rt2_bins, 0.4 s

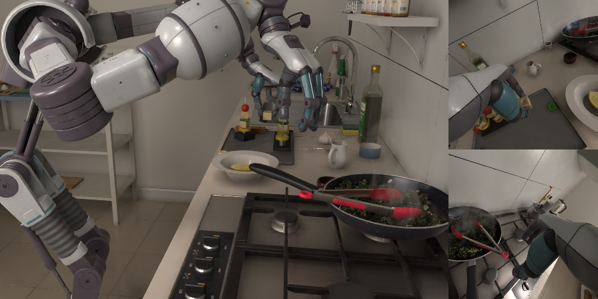R 627 -655 270, -3 -1 -100, 25 -97 1, 76, tips 21 10 153, 30 106 155, 5 106 155. L 711 -107 146, -6 -17 -98, -94 33 0, 12, tips 21 -34 153, 23 -78 155, 9 -55 80. Base. Camera 355 -1470 480, 14 94 -32, 99 -15 0

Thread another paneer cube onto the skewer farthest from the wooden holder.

0 128 128 128 128 128 128 91 128 128 128 128 128 128 128 128 128 168 158 167 128 128 118 255 128 128 128 128 128 128 128 127 127 128 128 128
